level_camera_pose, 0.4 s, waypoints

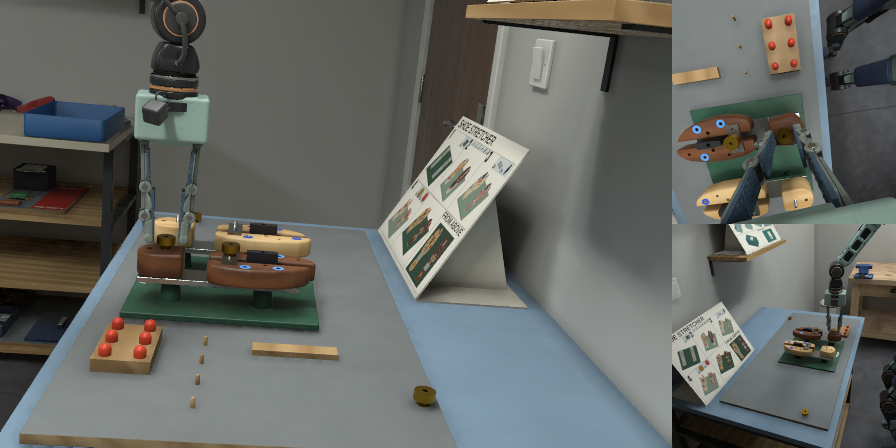R -204 298 1049, 0 100 -1, -98 0 -19, 32. Base. Camera 1229, 3 25 97, 99 -10 0
R449574512500600499402500481032 B500500500

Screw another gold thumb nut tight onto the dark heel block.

R449574512499600500460499409032
